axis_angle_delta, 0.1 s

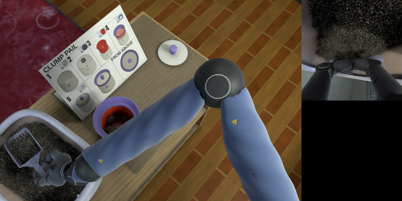R 855 151 100, 61 40 -68, -62 78 -10, 0, tips 0 -1 164, 15 -22 121, -15 33 179. Base. Camera 444 -28 1173, 30 -26 -92, -65 -76 0

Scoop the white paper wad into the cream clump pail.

position: -2.3 -0.5 2.6; rotation: -0.02 0.50 0.86 2.9; thumb: 0.0 0.4 -0.2; index: 0.0 0.0 0.1; middle: 0.0 -1.7 -0.5
base: 0.0 0.0 0.0
